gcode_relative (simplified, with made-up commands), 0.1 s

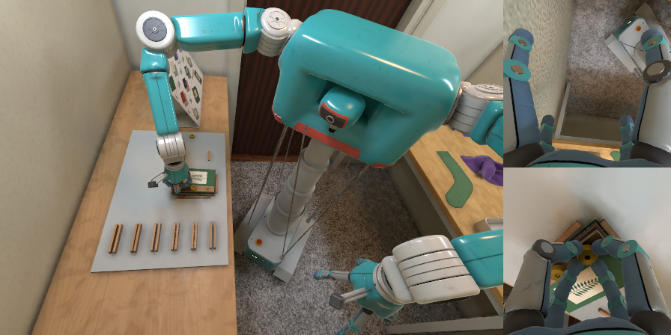R 401 -377 56, 0 0 -100, -81 -59 0, 17, tips 0 -15 122, 16 0 122, 0 15 122, -15 0 123. L 518 179 298, 0 0 -100, 0 -100 0, 126, tips 0 73 123, 73 0 123, 0 -73 123, -73 0 123. Base. Camera 714 -18 793, -57 -20 -79, -48 87 13

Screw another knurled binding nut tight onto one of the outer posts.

T1 G91 G1 X-0.1 Y-0.4 Z-0.7 A0.0 B0.0 C0.0 S2.2
